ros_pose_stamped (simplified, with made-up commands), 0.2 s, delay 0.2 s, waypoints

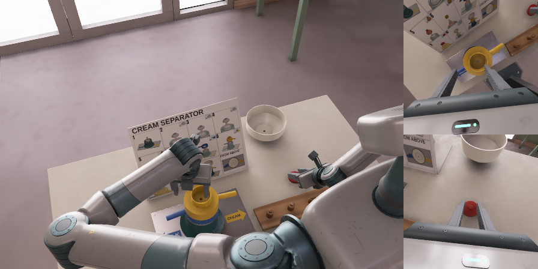R 510 -250 831, 64 0 -77, 0 -100 0, 36. L 496 195 1042, 14 -8 -99, -52 -85 0, 82. Camera -117 435 2130, 58 -26 -77, -43 -90 -2
right_pose: {position: {x: 0.5098, y: -0.2504, z: 0.8312}, orientation: {x: -0.940, y: -0.001, z: -0.341, w: 0.001}}
right_gripper: {position: 0.0358}
left_pose: {position: {x: 0.4964, y: 0.1951, z: 1.0424}, orientation: {x: 0.959, y: -0.270, z: 0.080, w: 0.022}}
left_gripper: {position: 0.0825}

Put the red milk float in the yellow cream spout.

right_pose: {position: {x: 0.5097, y: -0.2504, z: 0.8292}, orientation: {x: -0.940, y: 0.000, z: -0.341, w: 0.001}}
right_gripper: {position: 0.0000}
left_pose: {position: {x: 0.4955, y: 0.2622, z: 1.0524}, orientation: {x: 0.973, y: -0.136, z: 0.186, w: 0.026}}
